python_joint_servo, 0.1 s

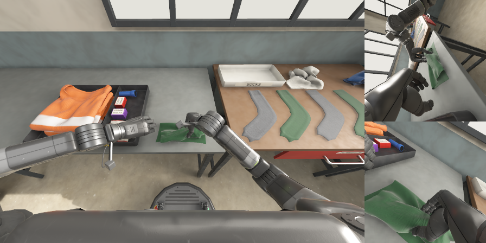R joints 28 20 -45 119 15 -86 48, 419 -28 29, -2 19 -98, 99 16 1, 35, tips 20 6 125, 22 57 128, 3 54 129, -12 54 121, -27 49 109. L joints 50 73 -74 136 36 -31 -9, 382 169 80, 58 0 -81, -17 98 -12, 35, tips 15 -22 124, 21 -72 125, 4 -72 125, -12 -72 122, -28 -74 109. Torso joints 281. Base. Head 0 52. Camera 90 2 561, 58 0 -82, 0 -100 0
right.servo_j([0.487, 0.348, -0.777, 2.082, 0.263, -1.502, 0.831])
right.gripper.move(0.035)
right.move_thumb(0.020, 0.006, 0.125)
right.move_index(0.022, 0.057, 0.128)
right.move_middle(0.003, 0.054, 0.129)
right.move_ring(-0.012, 0.054, 0.121)
right.move_little(-0.027, 0.049, 0.109)
left.servo_j([0.876, 1.277, -1.285, 2.378, 0.622, -0.545, -0.164])
left.gripper.move(0.035)
left.move_thumb(0.015, -0.022, 0.124)
left.move_index(0.021, -0.072, 0.125)
left.move_middle(0.004, -0.072, 0.125)
left.move_ring(-0.012, -0.072, 0.122)
left.move_little(-0.028, -0.074, 0.109)
torso.move(0.281)
base.move(0.000, 0.000, 0.000)
head.move(0.002, 0.908)

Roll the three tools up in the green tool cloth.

right.servo_j([0.485, 0.350, -0.772, 2.084, 0.269, -1.498, 0.831])
right.gripper.move(0.020)
right.move_thumb(0.021, 0.067, 0.105)
right.move_index(0.017, 0.024, 0.112)
right.move_middle(0.005, 0.034, 0.118)
right.move_ring(-0.011, 0.049, 0.119)
right.move_little(-0.027, 0.050, 0.109)
left.move_ring(-0.013, -0.071, 0.122)
